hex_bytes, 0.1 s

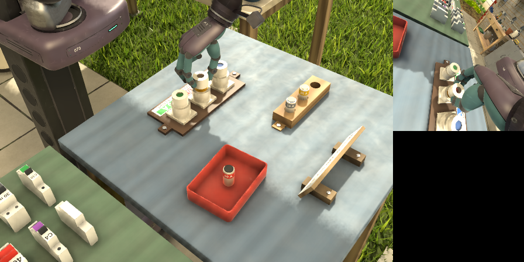R -17 588 759, 0 100 -1, -92 -1 -39, 26, tips 15 26 124, 24 68 125, 6 67 125, -10 43 56, -22 41 51. Camera 659, -3 71 71, 100 5 0

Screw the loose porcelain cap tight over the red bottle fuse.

7F98028027F77FDA39E0F800800800800800800800800800800800800800800800
